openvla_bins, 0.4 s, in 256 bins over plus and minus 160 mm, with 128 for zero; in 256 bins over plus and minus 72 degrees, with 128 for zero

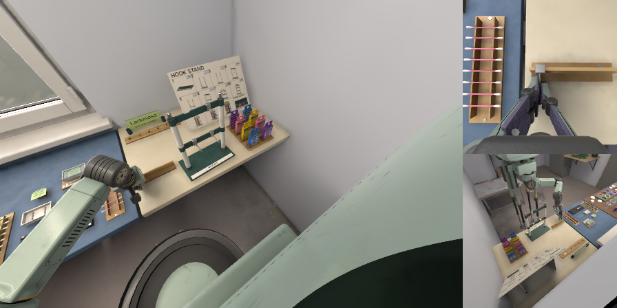R -367 122 619, -22 32 92, 84 -43 35, 3. Base. Camera 590, 0 -63 -77

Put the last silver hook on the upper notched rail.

130 107 103 128 128 128 0 128 128 128
